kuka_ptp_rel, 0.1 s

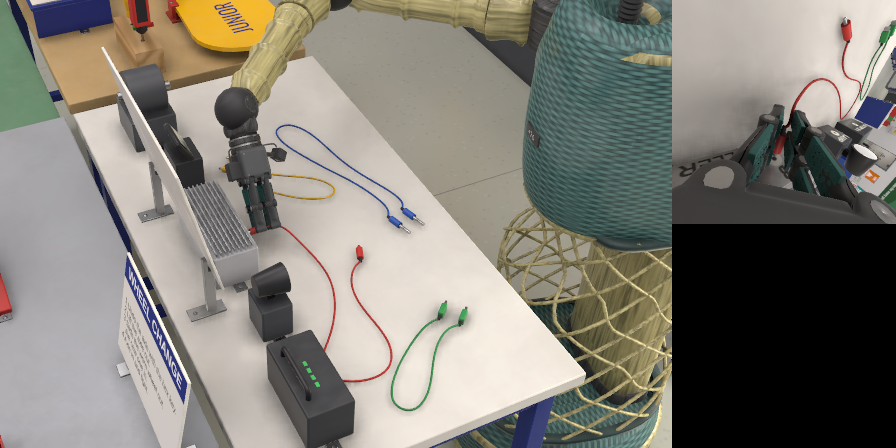R joints 88 38 86 96 121 56 -145, 762 29 48, -11 66 -74, -16 72 67, 12. Torso joints 576. Camera 966 1433 1313, -18 -72 -67, -97 23 2

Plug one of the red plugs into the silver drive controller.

PTP_REL {A1 -0.05, A2 -0.16, A3 0.05, A4 -0.33, A5 0.07, A6 0.10, A7 -0.17}
GRIP(0.2)
